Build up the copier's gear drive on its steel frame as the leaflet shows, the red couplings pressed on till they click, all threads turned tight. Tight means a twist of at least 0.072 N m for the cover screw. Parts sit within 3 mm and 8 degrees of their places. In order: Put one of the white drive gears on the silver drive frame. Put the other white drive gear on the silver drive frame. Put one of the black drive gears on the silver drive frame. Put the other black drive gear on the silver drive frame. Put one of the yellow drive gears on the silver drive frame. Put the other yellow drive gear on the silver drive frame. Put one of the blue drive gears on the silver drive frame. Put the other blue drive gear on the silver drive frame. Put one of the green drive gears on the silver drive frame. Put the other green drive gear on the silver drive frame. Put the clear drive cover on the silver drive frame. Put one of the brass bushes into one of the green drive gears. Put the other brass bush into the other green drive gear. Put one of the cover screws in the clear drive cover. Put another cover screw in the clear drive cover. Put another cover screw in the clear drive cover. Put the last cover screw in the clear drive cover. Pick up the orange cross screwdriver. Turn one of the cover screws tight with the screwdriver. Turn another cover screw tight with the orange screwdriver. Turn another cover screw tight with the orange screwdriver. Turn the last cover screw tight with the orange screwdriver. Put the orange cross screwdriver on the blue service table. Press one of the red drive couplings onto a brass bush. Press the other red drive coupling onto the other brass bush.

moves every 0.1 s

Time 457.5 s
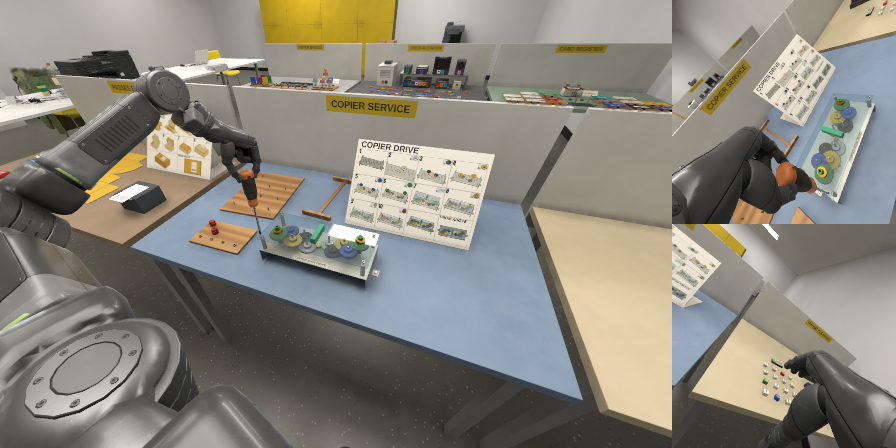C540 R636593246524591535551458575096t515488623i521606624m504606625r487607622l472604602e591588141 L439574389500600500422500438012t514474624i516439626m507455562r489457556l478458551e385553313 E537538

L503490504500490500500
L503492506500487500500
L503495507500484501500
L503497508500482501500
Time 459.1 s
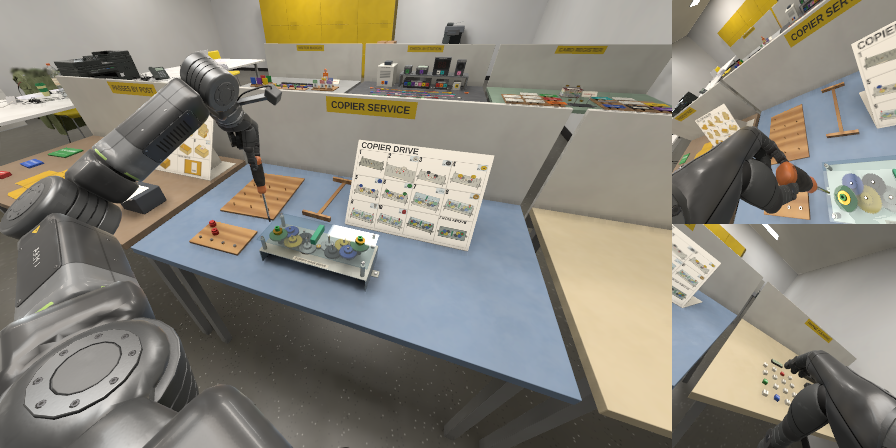C540 R636594247524591535551457575096t515488623i521606624m504606625r487607622l472604602e591588141 L442571400500600500511500401012t516474624i516439626m507455562r489457556l478458551e395556325 E537538

L503500508500481500500e515500515
L502498508500480501500
L502498508500480501500
L503499508500481500500
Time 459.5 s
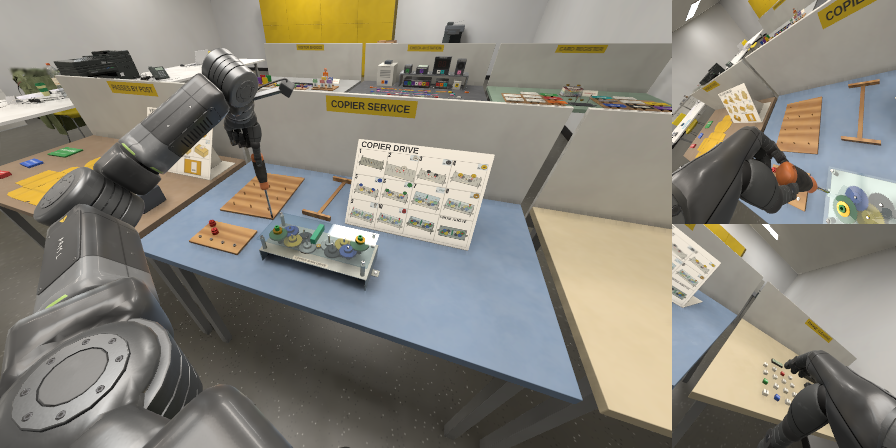C540 R636593246524591535551458575096t515488623i521606624m504606625r487607622l472604602e591588141 L443570403500600500539500408012t516474624i516439626m507455562r489457556l478458551e401556331 E537538

L503499507500481500500
L503498507500481500500
L503498507500481501500
L503499508500481501500
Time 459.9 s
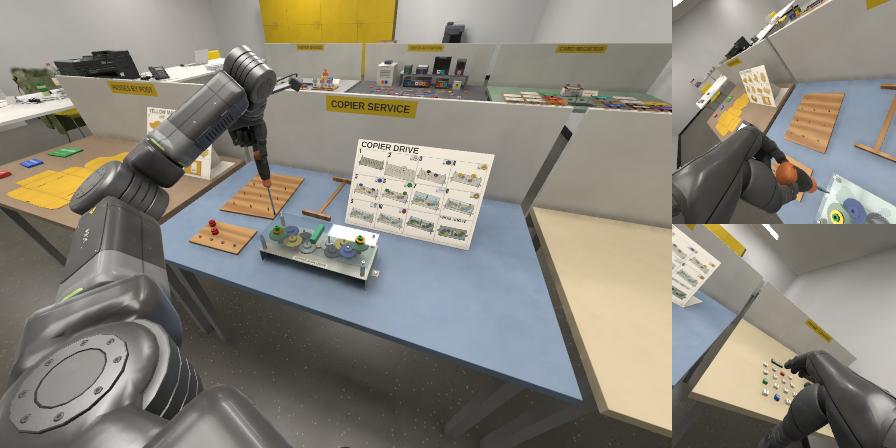C540 R636593246524591535551458575096t515488623i521606624m504606625r487607622l472604602e591588141 L444570406500600500562500422012t516474624i516439626m507455562r489457556l478458551e409556336 E537538

L503499508500481500500e519494511
L503499508499481500500e517484509
L502498507500481500500e515478507
Re500496499 L502497507500480500500e516474505
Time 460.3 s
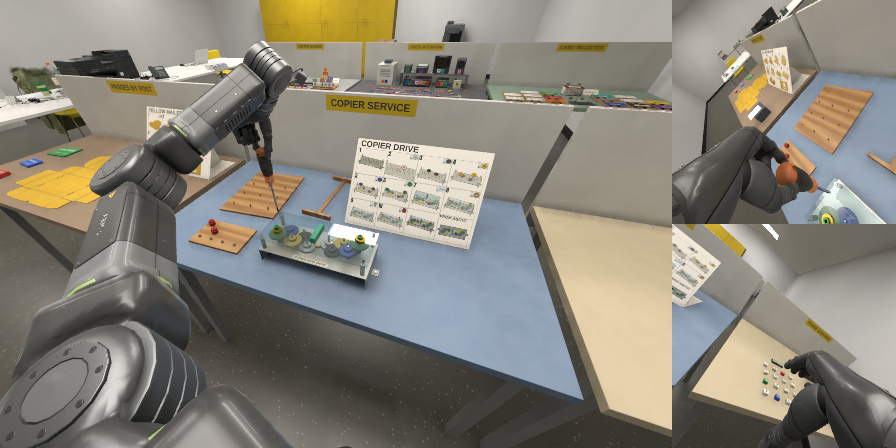C540 R636593246524591535551458575096t515488623i521606624m504606625r487607622l472604602e591588141 L444570409500600500581500441012t516474624i516439626m507455562r489457556l478458551e416551340 E537538

L502498507500481500500e518475505
L501499507500481501500e520479505
L502498506500482501500e521479504
L502498506501485500500e519484504
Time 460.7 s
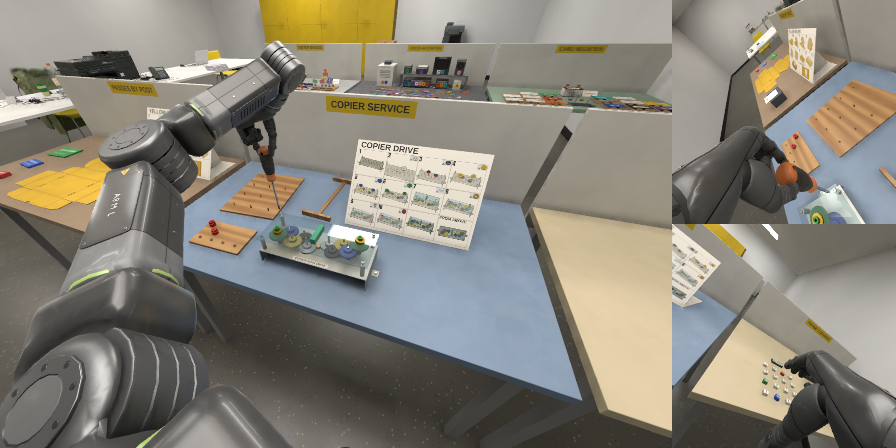C540 R636593246524591535551458575096t515488623i521606624m504606625r487607622l472604602e591587141 L445570412500600499594500465012t516474624i516439626m507455562r489457556l478458551e424541342 E537538

L501497505501488500500e517489504
L501498503500491500500e513492502
L500499502500493500500
hold
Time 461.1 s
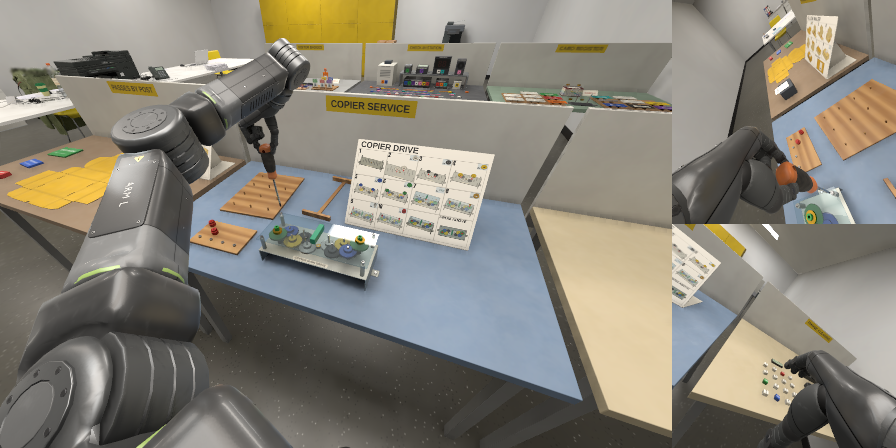C540 R636593246524591535551458575096t515488623i521606624m504606625r487607622l472604602e591587141 L445569414500600500598500479012t516474624i516439626m507455562r489457556l478458551e430538343 E537538

L501500500500498500500
L501499500
hold
L500499500
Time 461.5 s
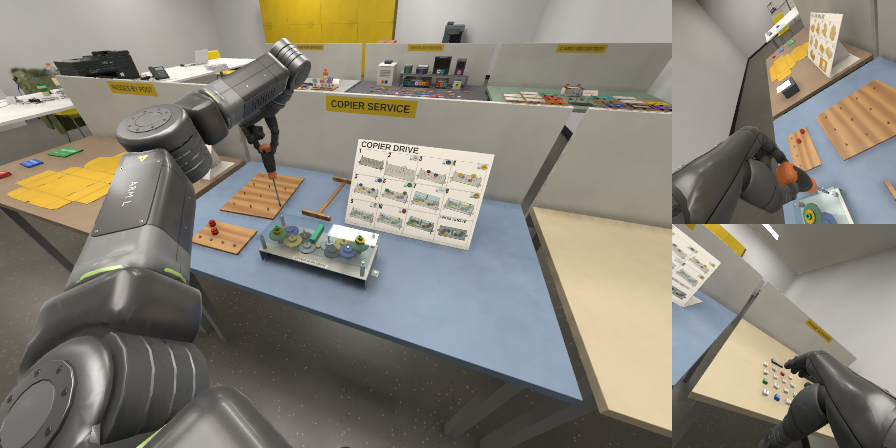C540 R636593246524591535551458575096t515488623i521606624m504606625r487607622l472604602e591587141 L445569414500600500598500481012t516474624i516439626m507455562r489457556l478458551e431538343 E537538

hold
Lt500490498i501511496
hold
hold
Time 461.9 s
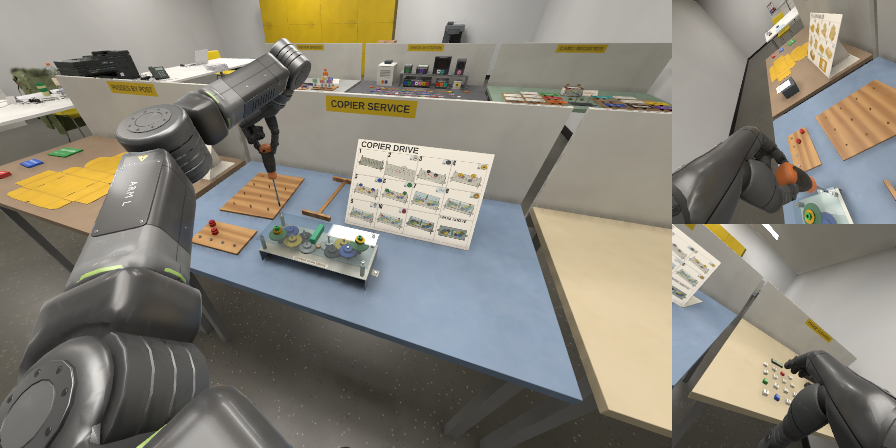C540 R636593246524591535551458575096t515488623i521606624m504606625r487607622l472604602e591587141 L445569414500600500598500480012t516475624i516440625m507455562r489457556l478458551e431538343 E537538

hold
hold
L499498499
hold
hold
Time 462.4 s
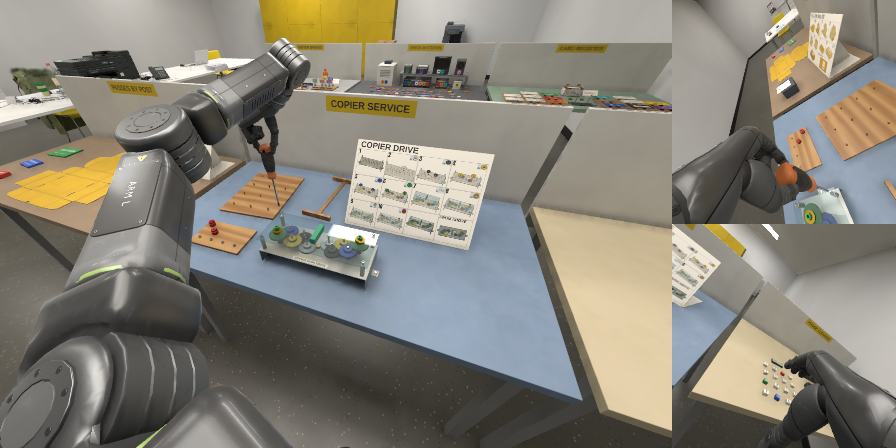C540 R636593246524591535551458575096t515488623i521606624m504606625r487607622l472604602e591587141 L445569414500600500598500480012t515475624i516440625m507455562r489457556l478458551e430538343 E537538

hold
hold
hold
hold
L500500499
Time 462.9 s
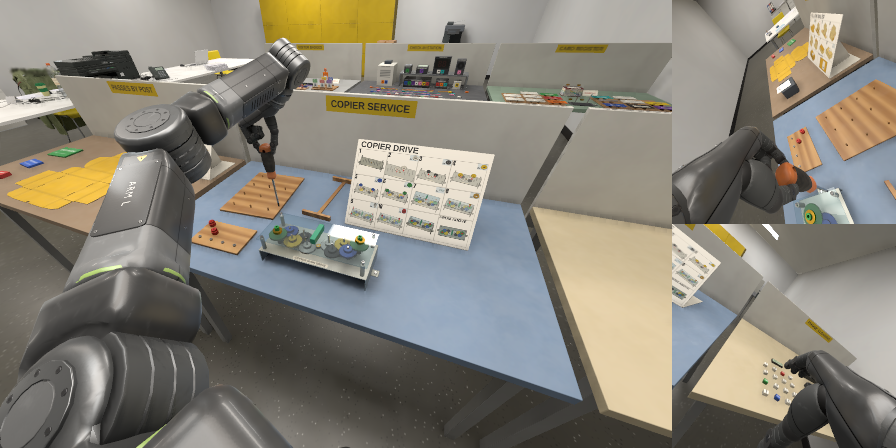C540 R636593246524591535551458575096t515488623i521606624m504606625r487607622l472604602e591587141 L445569414500600500598500480012t515475624i516440625m507455562r489457556l478458551e430538343 E537538

L501501499
L501503500
L502505500
L502506500
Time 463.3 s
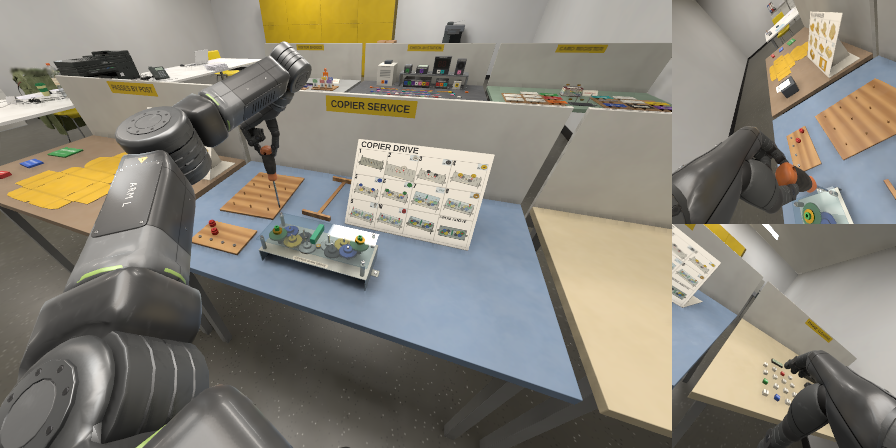C540 R636593246524591535551458575096t515488623i521606624m504606625r487607622l472604602e591587141 L446571414500600500598500480012t515475624i516440625m507455562r489457556l478458551e430538343 E537538

L501507499
L500506499
L500506500
L500504500
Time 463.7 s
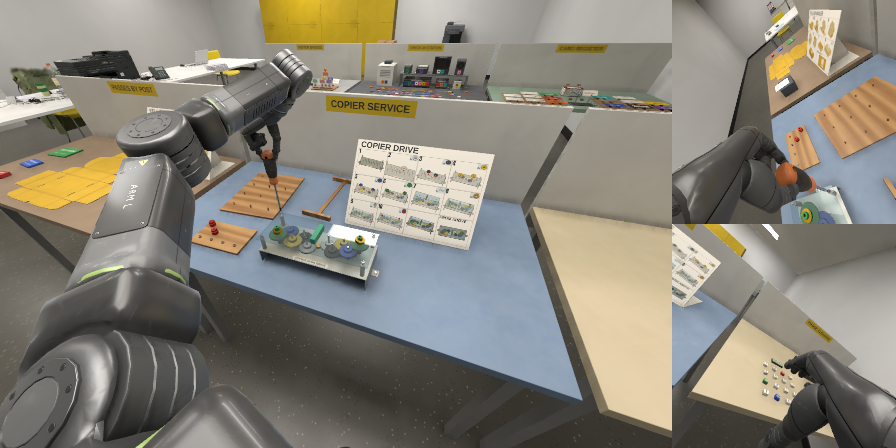C540 R636593246524591535551458575096t515488623i521606624m504606625r487607622l472604602e591587141 L446574414500600500598500480012t515475624i516440625m507455562r489457556l478458551e430540343 E537538

hold
hold
hold
hold
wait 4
